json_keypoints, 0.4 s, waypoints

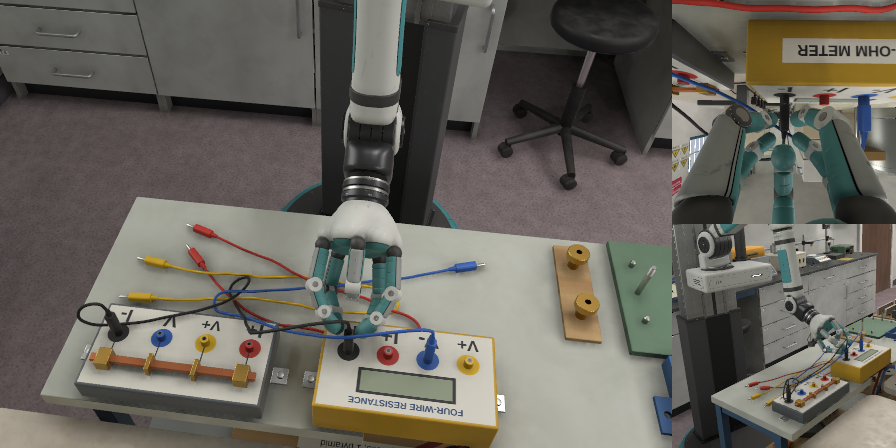R 669 171 113, 86 18 -48, 25 67 70, 28, tips 0 -26 146, 25 -9 147, 11 15 147, 12 -17 93, -18 -6 146. Base. Camera 1047 287 739, -63 -22 -75, -34 94 1
{"arm": {"points": [565.8, 149.0, 171.1, 662.6, 154.9, 96.6, 674.7, 186.7, 130.2], "thumb": [0.0, -26.3, 146.2], "index": [25.1, -8.6, 146.9], "middle": [11.0, 14.7, 146.9], "ring": [12.1, -17.3, 93.4], "little": [-17.5, -5.7, 146.4]}, "base": [0.0, 0.0, 0.000]}

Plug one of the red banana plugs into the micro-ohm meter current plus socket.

{"arm": {"points": [527.5, 122.6, 212.9, 615.6, 128.9, 128.1, 628.7, 164.0, 157.8], "thumb": [0.0, -26.4, 146.2], "index": [25.7, -8.7, 146.6], "middle": [10.8, 14.6, 146.9], "ring": [12.1, -17.4, 93.1], "little": [-17.2, -5.8, 145.6]}, "base": [-0.2, 0.0, 0.000]}
